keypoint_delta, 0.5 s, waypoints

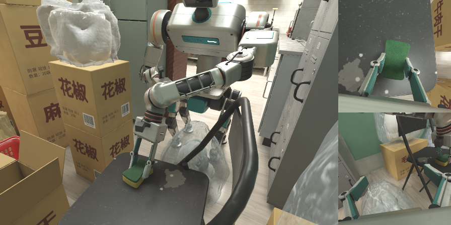R 49 357 851, 51 23 -83, -84 -8 -54, 144. L -86 473 489, -23 91 -33, -83 -1 56, 49. Camera 961, 2 45 89, 100 -4 0

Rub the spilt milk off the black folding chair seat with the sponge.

R500500500504501503496500498 L500505501504501497496501502
